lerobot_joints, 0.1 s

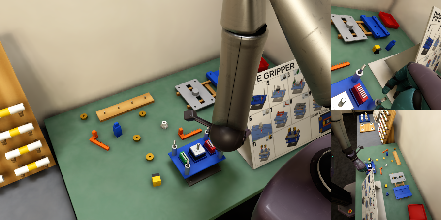R joints -11 51 10 135 78 -48 13, 353 -17 118, 9 -1 -100, 34 -94 4, 11, tips 15 28 124, 16 66 125, 6 44 71, -10 40 64, -22 41 57. Torso joints 826. Camera 64 433 807, 53 -43 -73, -63 -78 0
{"j1.pos": -10.6, "j2.pos": 50.5, "j3.pos": 10.3, "j4.pos": 135.3, "j5.pos": 77.5, "j6.pos": -48.4, "j7.pos": 13.2, "grip.pos": 12, "thumb_x.pos": 15.2, "thumb_y.pos": 28.5, "thumb_z.pos": 123.7, "index_x.pos": 15.6, "index_y.pos": 65.9, "index_z.pos": 125.1, "middle_x.pos": 6.4, "middle_y.pos": 44.0, "middle_z.pos": 71.4, "ring_x.pos": -9.8, "ring_y.pos": 40.4, "ring_z.pos": 64.3, "little_x.pos": -22.3, "little_y.pos": 40.5, "little_z.pos": 57.2, "t1.pos": 825.9}

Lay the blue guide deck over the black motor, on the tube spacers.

{"j1.pos": -9.6, "j2.pos": 39.5, "j3.pos": 11.9, "j4.pos": 138.4, "j5.pos": 86.4, "j6.pos": -46.8, "j7.pos": 2.6, "grip.pos": 12, "thumb_x.pos": 15.4, "thumb_y.pos": 28.2, "thumb_z.pos": 123.7, "index_x.pos": 15.6, "index_y.pos": 65.7, "index_z.pos": 125.0, "middle_x.pos": 6.3, "middle_y.pos": 44.1, "middle_z.pos": 72.7, "ring_x.pos": -9.9, "ring_y.pos": 40.5, "ring_z.pos": 65.7, "little_x.pos": -21.3, "little_y.pos": 40.0, "little_z.pos": 59.3, "t1.pos": 825.9}
